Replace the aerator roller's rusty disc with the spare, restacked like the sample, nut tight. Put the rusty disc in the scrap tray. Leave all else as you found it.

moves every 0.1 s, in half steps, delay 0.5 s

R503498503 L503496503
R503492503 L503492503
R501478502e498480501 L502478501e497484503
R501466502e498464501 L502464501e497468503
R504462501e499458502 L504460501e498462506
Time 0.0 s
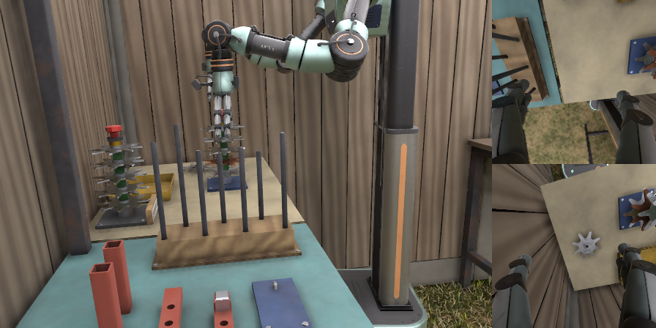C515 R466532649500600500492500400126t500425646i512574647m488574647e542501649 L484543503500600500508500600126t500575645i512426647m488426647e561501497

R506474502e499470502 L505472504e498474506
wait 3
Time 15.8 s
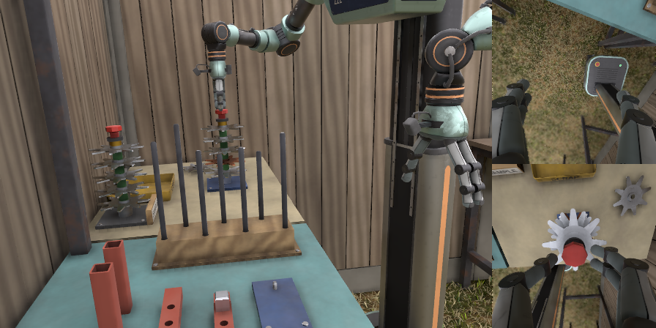C515 R475536579500600500491500600049t500466645i512533646m488533646e538483628 L583560414500600500465500594126t500575645i512426647m488426647e647460392

Rt500505500i500495500m500495500
hold
Rt500505500
Rt500505500i500495500m500495500
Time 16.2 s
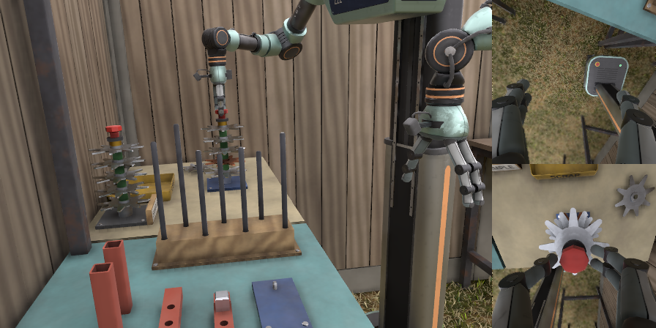C515 R475539579500600500490500600049t500466645i512533646m488533646e539486626 L583560414500600500465500594126t500575645i512426647m488426647e647460392

Rt500500501i500495500m500495500
Rt500499500
Ri500495500m500501500
Rt500507498i500497499m500496499
Rt500519494i500489497m500488497
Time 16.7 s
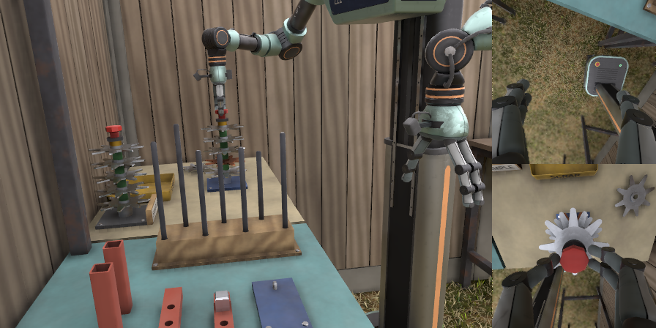C515 R475539579500600500491500600040t500471645i512528646m488528646e539486626 L583560414500600500465500594126t500575645i512426647m488426647e647460392

Rt500525492i500486495m500483495
R501498502500476500500t500523492i500485495
R501498502500434500500m500483495
R501498502500404500500t500524491i500482494m500480494
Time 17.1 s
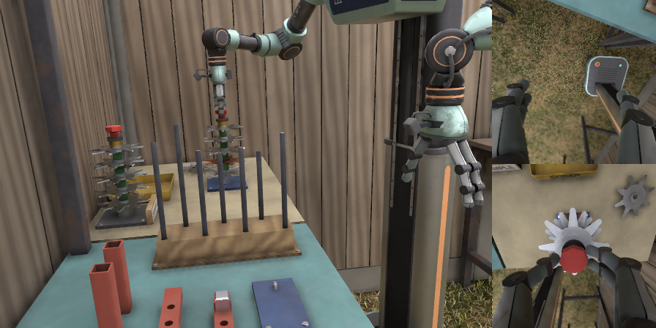C515 R475539579500600500491500600039t500470646i512525647m488527647e539486626 L583560414500600500465500594126t500575645i512426647m488426647e647460392

R501498502500394500500t500527489i500480493m500478493
R501498504500394500500t500530487i500478492m500476492
R501498504500392500500m500477492
R500498503500392500500
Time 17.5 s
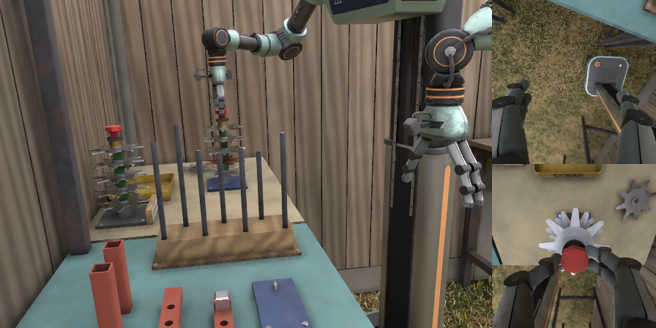C515 R475539579500600500478500598034t500473645i512524646m488526646e539486626 L583560414500600500465500594126t500575645i512426647m488426647e647460392

R498498504500392500500
R498498504500394500500
R498498504500392500500
R496498505500392500500
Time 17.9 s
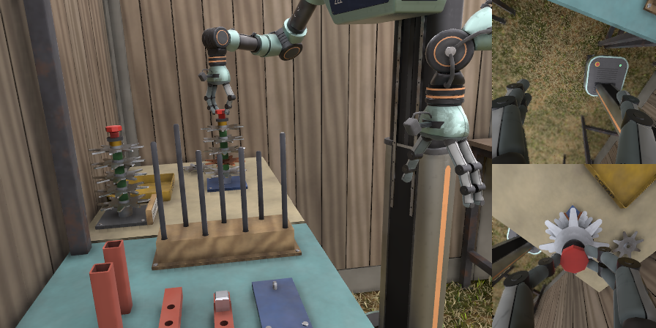C515 R476539578500600500417500556034t500473645i512523646m488525646e539486626 L583560414500600500465500594126t500575645i512426647m488426647e647460392

R496498505500394500500
R495498504500392500500
R495498504500394500500
R494498502500394500500
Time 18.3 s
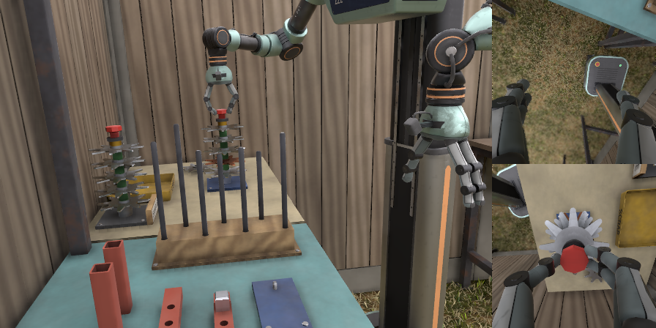C515 R476539578500600500402500481034t500473645i512523646m488525646e539486626 L583560414500600500465500594126t500575645i512426647m488426647e647460392

R494498502500392500500
R494498502500392500500
R493498500500394500500
R493498500500392500500
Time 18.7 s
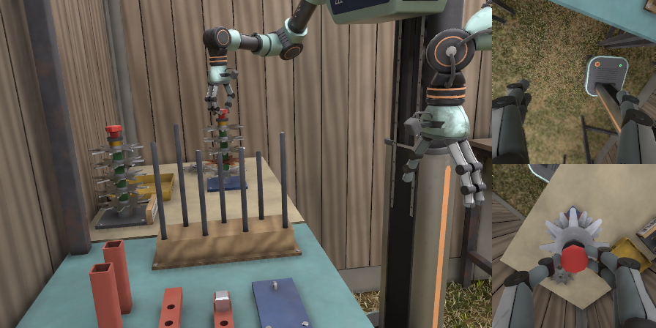C515 R476539579500600500444500417034t500473645i512523646m488525646e539486626 L583560414500600500465500594126t500575645i512426647m488426647e647460392

R494498499498394501500
R494498499498392501500
R493498498500392503500
R495498496500392503500
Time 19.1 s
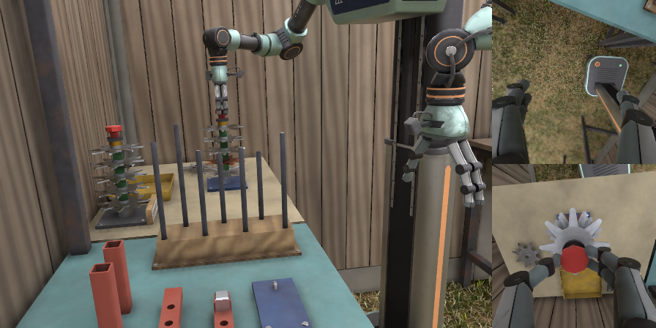C515 R476539579501600500518500402034t500473645i512523646m488525646e539486626 L583560415500600500465500594126t500575645i512426647m488426647e647460392

R496498495500390500500
R498498497500390500500
R498498497498394501500
R499498496498416501500
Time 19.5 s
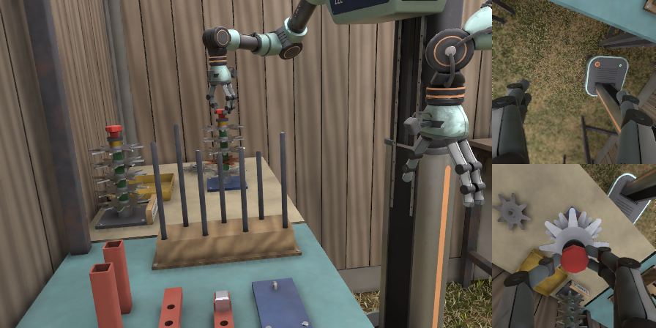C515 R476539579501600500581499442034t500474645i512523646m488525646e539485627 L583560415500600500465500594126t500575645i512426647m488426647e647460392

R500498497500456500500
R500498497
hold
Rt500528489m500476492
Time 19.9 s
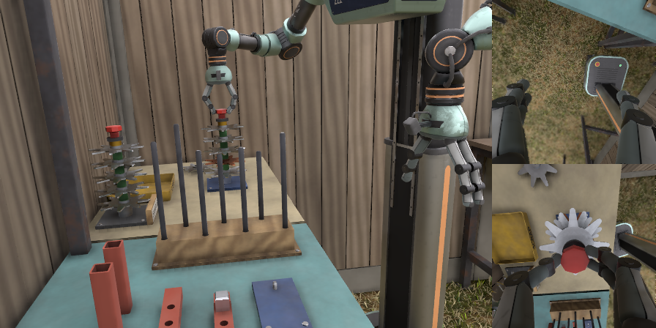C515 R476539579500600500599500517034t500474645i512523646m488526646e539485626 L583560415500600500465500594126t500575645i512426647m488426647e647460392

Rt500515496i500489497m500487497
Rt500501500i500499500m500499500
Rt500499500i500501500m500501500
R500498497498502501500t500497500i500502500m500503500
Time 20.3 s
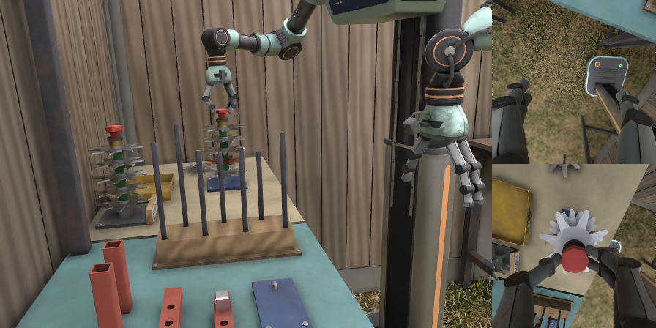C515 R476539579501600500590499544034t500474645i512523646m488526646e539486626 L583560415500600500465500594126t500575645i512426647m488426647e647460392

Rt500497500i500503500m500503500
Rt500496500i500503500m500503500
R502498499501524502500t500498500
R502498499501564502500
R503498500500594500500
R501498502500604500500i500501499
R501500502500606500500i500500499
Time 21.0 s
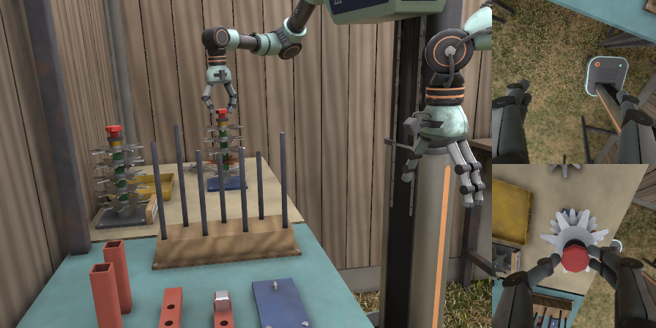C515 R475539579500600500590500543039t500471645i512527647m488529647e539485627 L583560415500600500465500594126t500575645i512426647m488426647e647460392

R501500502500606500500
R503498500500608500500i500499500
R502498499500606500500
R502498499500610500500i500501501
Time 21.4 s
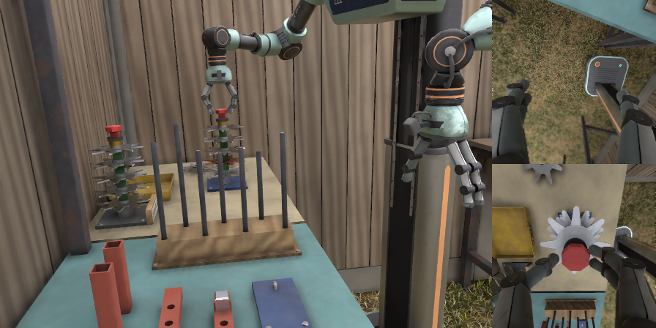C515 R475539579500600500600500505044t500469645i512529647m488531647e539485626 L583560414500600500465500594126t500575645i512426647m488426647e647460392

R501498502500610500500t500499500
R503498500501606502500i500502500
R503500500501606502500i500501500
R503500500500608500500i500501500
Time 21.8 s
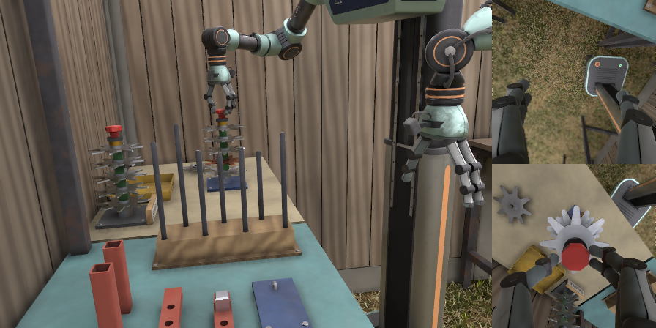C515 R475539579500600500575500434044t500469645i512530646m488531647e539486626 L583560414500600500465500594126t500575645i512426647m488426647e647460392

R501498502500608500500
R501498502500606500500
R503498500498608501500
R503498500498608501500
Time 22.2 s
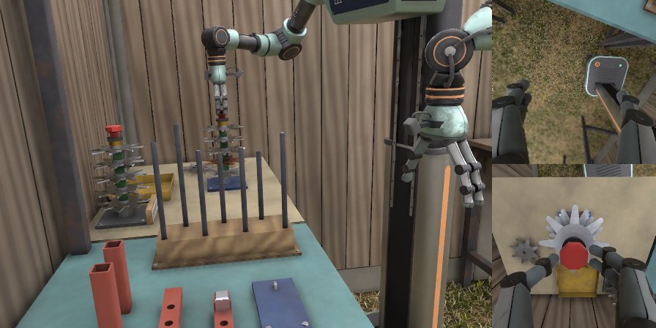C515 R475539579500600500515500401045t500468645i512530647m488531647e539486626 L583560414500600500465500594126t500575645i512426647m488426647e647460392

R502498499500608500500
R500498500500608500500
R500498500501608502500
R503500500501608502500
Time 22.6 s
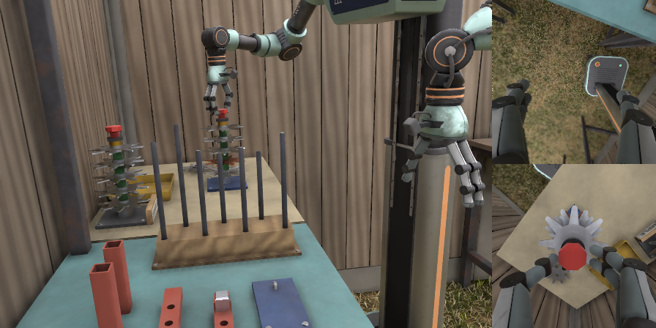C515 R475539579501600500434501425046t500468645i512531647m488531647e539486626 L583560414500600500465500594126t500575645i512426647m488426647e647460392

R503500500500608500500
R503498500500606500500
R501498502500608500500
R501498502500608500500
